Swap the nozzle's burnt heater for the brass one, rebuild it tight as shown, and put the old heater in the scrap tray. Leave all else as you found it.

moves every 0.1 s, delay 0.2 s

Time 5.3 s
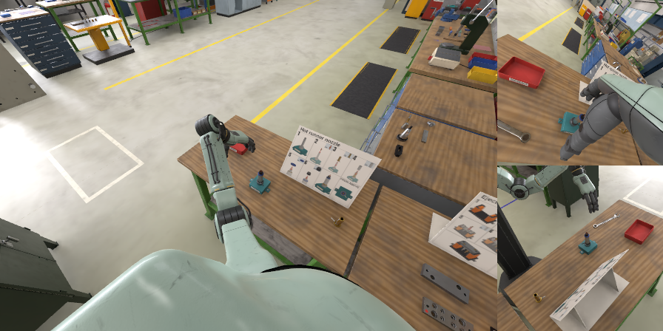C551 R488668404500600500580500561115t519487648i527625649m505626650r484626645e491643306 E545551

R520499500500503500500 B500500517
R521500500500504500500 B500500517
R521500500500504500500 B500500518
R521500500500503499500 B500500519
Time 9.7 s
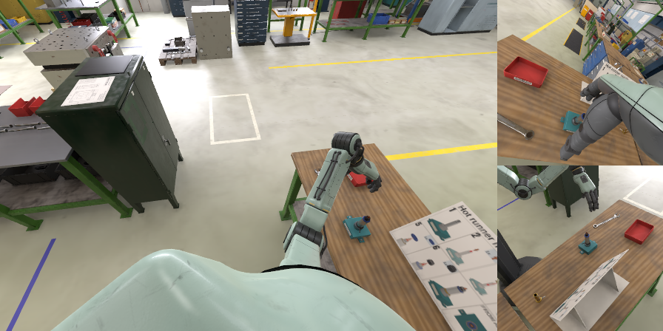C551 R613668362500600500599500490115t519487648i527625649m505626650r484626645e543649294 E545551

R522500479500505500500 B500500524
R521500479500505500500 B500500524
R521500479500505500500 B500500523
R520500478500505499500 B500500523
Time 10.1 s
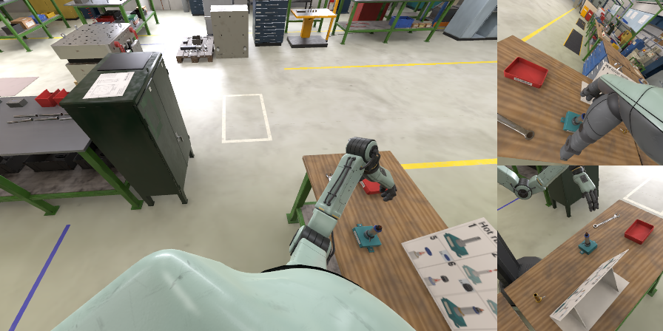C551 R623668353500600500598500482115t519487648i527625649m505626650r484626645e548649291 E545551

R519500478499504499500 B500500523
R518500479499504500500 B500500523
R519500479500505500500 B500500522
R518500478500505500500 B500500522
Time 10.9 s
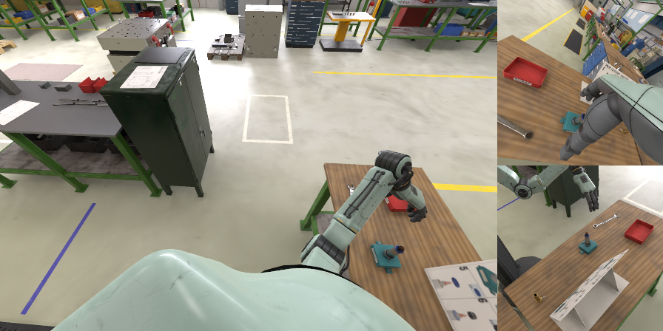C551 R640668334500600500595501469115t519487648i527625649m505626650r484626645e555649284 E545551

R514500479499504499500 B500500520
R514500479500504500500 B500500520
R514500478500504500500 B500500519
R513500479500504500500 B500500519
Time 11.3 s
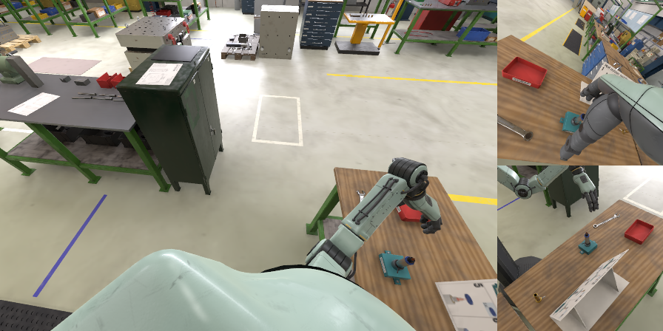C551 R646668324500600500593500462115t519487648i527625649m505626650r484626645e558649281 E545551

R512500480500504500500 B500500519
R512499480500504500500 B500500518
R511499480500504500500 B500500517
R511500479500504500500 B500500517
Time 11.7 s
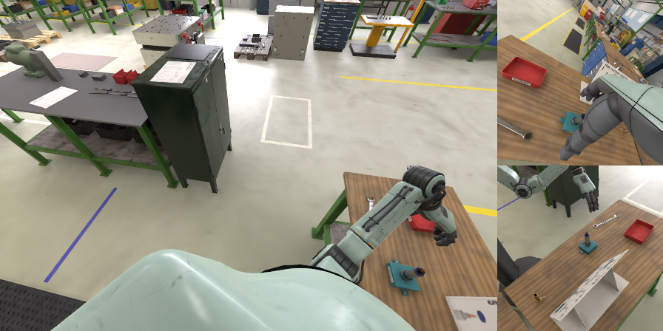C551 R652668315500600500590500457115t519487648i527625649m505626650r484626645e561649278 E545551

R510500481499503500500 B500500517
R509500482499503499500 B500500516
R508500482500503499500 B500500516
R508500481500503500500 B500500516
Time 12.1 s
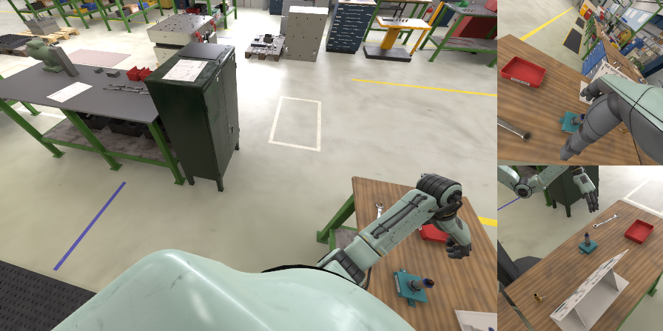C551 R657668306500600500588500452115t519487648i527625649m505626650r484626645e564649275 E545551

R508500482500503500500 B500500515
R508500482500504500500 B500500514
R508500483500503500500 B500500513
R507499483500503500500 B500500513
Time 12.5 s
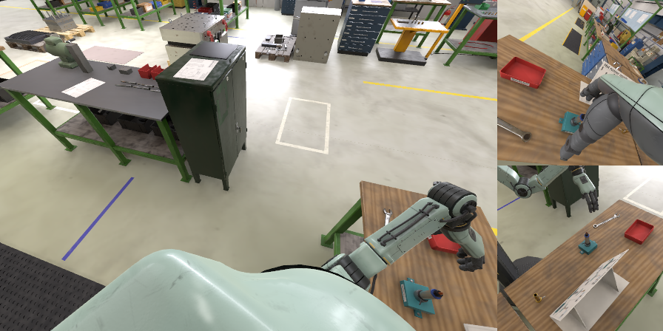C551 R661668298500600500585500447115t519487648i527625649m505626650r484626645e566649271 E545551

R506500485500503500500 B500500513
R506500486499502500500 B500500512
R505500486499502500500 B500500511
R505500486500503500500 B500500511
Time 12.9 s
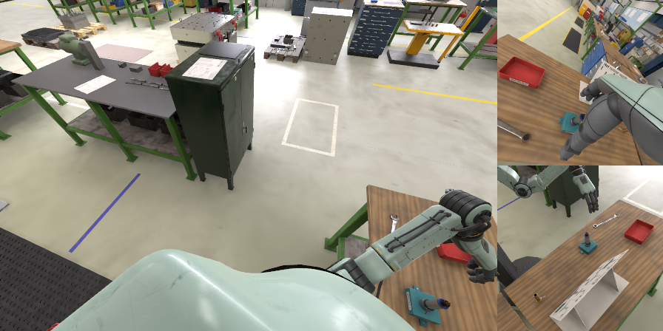C551 R664668291500600500583501444115t519487648i527625649m505626650r484626645e568649269 E545551

R505500486 B500500511
R504499487500502499500 B500500510
R504500488500502499500 B500500509
R504500488500502500500 B500500508
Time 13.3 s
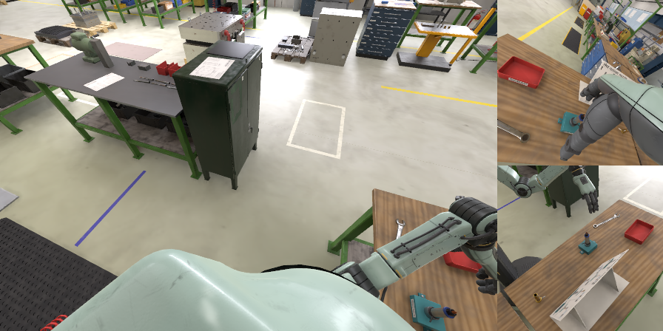C551 R666668285500600500581500441115t519487648i527625649m505626650r484626645e569648267 E545551

R503500489500502500500 B500500507
R503500490500502500500 B500500507
R503500491 B500500507
R502500492500502500500 B500500506
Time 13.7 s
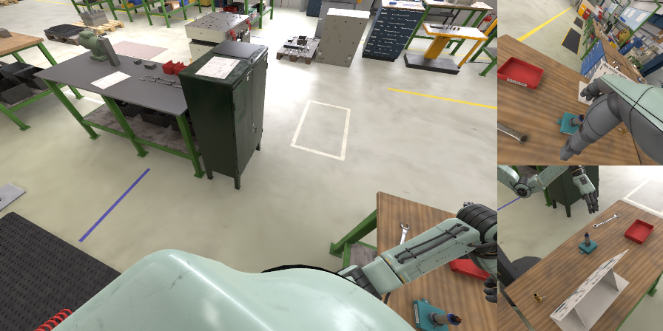C551 R668668280500600500579500438115t519487648i527625649m505626650r484626645e570649265 E545551

R502500492 B500500505
R502499493499501500500 B500500505
R502499494 B500500504
R501500494500501500500 B500500504
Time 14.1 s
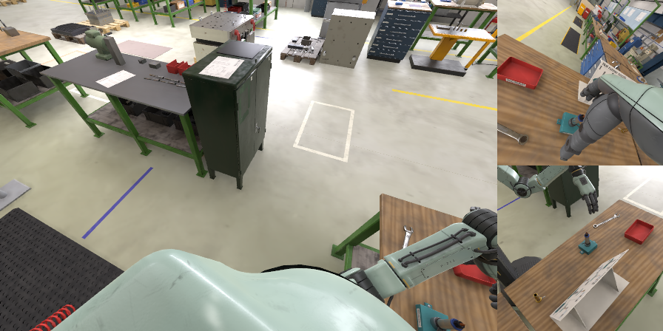C551 R669668276500600500577500437115t519487648i527625649m505626650r484626645e570648263 E545551

R501500495
R501500496500501500500 B500500502
R501500496
R501500497 B500500501
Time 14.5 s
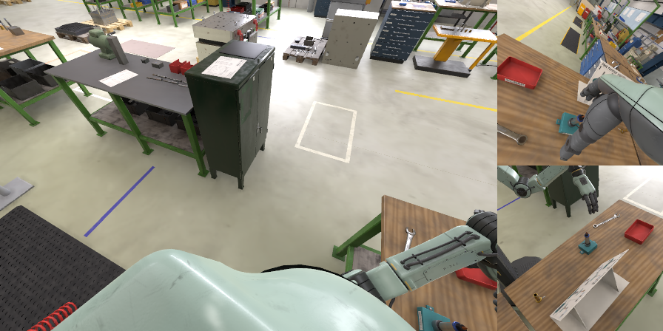C551 R670668273500600500577500436115t519487648i527625649m505626650r484626645e571648262 E545551

R501500497
R500500497500501500500
R499500497 B502500500
R498500497 B503500500
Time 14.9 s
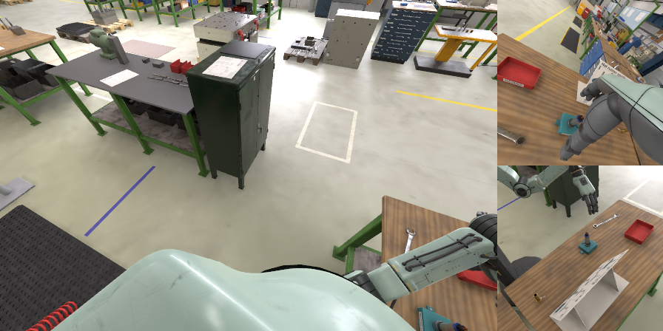C551 R670668272500600500576500435115t519487648i527625649m505626650r484626645e571648262 E545551

R497500498 B504500500
R496500497 B505500500
R496500496 B506500500
R495500495 B507500500
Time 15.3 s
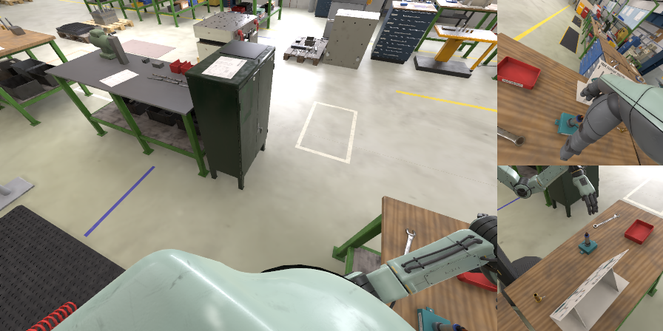C551 R669668271500600500576500435115t519487648i527625649m505626650r484626645e570649261 E545551

R494500495 B508500500
R494500494 B509500500
R494500493 B509500500
R493500493 B510500500
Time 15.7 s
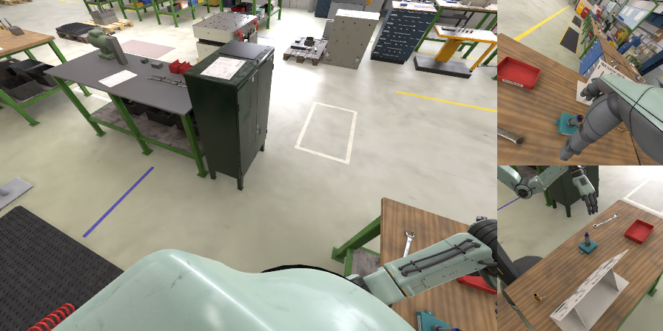C551 R667668268500600500576500435115t519487648i527625649m505626650r484626645e568650260 E545551

R492500492 B511500500
R492500492 B512500500
R491501492 B513500500
R491501491 B513500500
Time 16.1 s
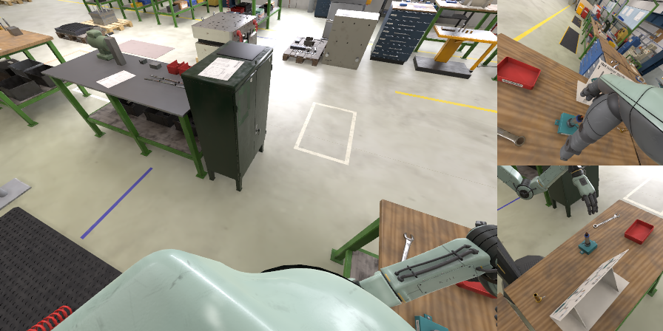C551 R663668265500600500576500435115t519487648i527625649m505626650r484626645e566653258 E545551

R490500490 B514500500
R489499489 B514500500
R490500489 B515500500
R490500489 B515500500
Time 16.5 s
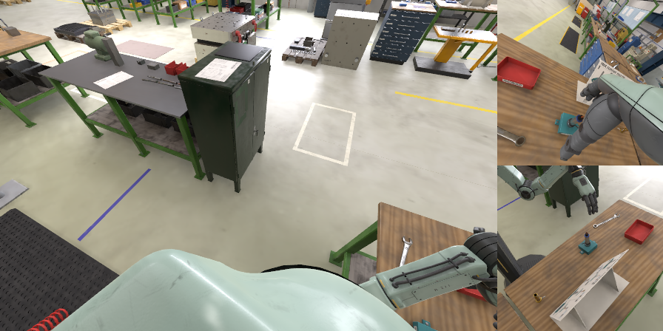C551 R659668261500600500576500435115t519487648i527625649m505626650r484626645e562655255 E545551

R489500489 B516500500
R488500489 B516500500
R488500489 B516500500
R488500488 B517500500
